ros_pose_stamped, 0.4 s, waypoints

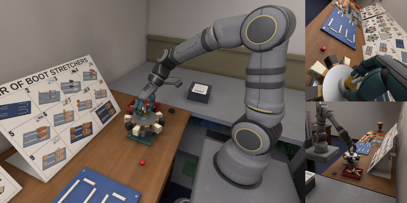R 415 -42 117, 1 1 -100, 47 88 1, 30, tips 12 18 104, 20 61 106, 5 61 105. Base. Camera 209 430 486, 30 -80 -53, -92 -38 6
pose: {position: {x: 0.4152, y: -0.0423, z: 0.1166}, orientation: {x: 0.241, y: 0.971, z: 0.007, w: 0.004}}
gripper: {position: 0.0304}
thumb: {thumb_x: 0.0120, thumb_y: 0.0180, thumb_z: 0.1043}
index: {index_x: 0.0196, index_y: 0.0613, index_z: 0.1057}
middle: {middle_x: 0.0047, middle_y: 0.0608, middle_z: 0.1052}
base: {forward: 0.0000, left: 0.0000, turn_left: 0.000}

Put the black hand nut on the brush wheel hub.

pose: {position: {x: 0.4143, y: -0.0449, z: 0.1460}, orientation: {x: 0.241, y: 0.971, z: 0.007, w: 0.004}}
gripper: {position: 0.0380}
thumb: {thumb_x: 0.0124, thumb_y: 0.0128, thumb_z: 0.1043}
index: {index_x: 0.0196, index_y: 0.0652, index_z: 0.1057}
middle: {middle_x: 0.0053, middle_y: 0.0656, middle_z: 0.1052}
base: {forward: -0.0001, left: 0.0000, turn_left: 0.000}
